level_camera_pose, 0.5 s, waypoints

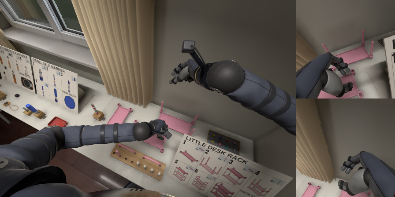R 99 359 364, -53 81 25, 42 0 91, 24, tips 15 27 124, 24 66 126, 7 66 125, -10 40 66, -22 39 60. L 81 680 265, 31 93 -18, -35 -7 -93, 24, tips 15 -27 124, 24 -66 125, 6 -66 125, -10 -40 66, -21 -39 59. Base. Camera 847, 0 80 60, 100 0 0
R525590341447581525542500591024t500500500i500500500m500500500r500500500l500500500 L520670316531593482465493407024t500500500i500500500m500500500r500500500l500500500 B500500500

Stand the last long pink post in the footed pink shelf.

R525590341447581525542500591025r500500499l500501500 L474671302549587508517499402025l500500499
